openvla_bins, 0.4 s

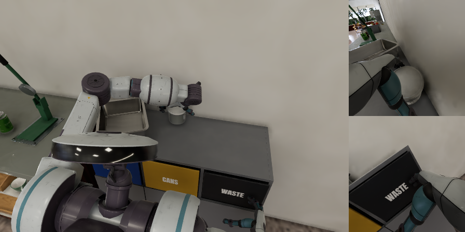R 294 433 1008, -54 -7 84, 80 -37 48, 119, tips 21 -28 144, 30 144 145, 6 144 146. L 19 -26 1282, 14 52 84, 95 18 -26, 119, tips 22 31 142, 30 -143 145, 6 -143 145. Camera 1721, -1 -79 -61

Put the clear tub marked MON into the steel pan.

128 128 128 128 128 128 255 128 128 128 128 128 128 128 128 128 128 129 129 128 128 128 255 128 124 131 128 127 128 128 128 128
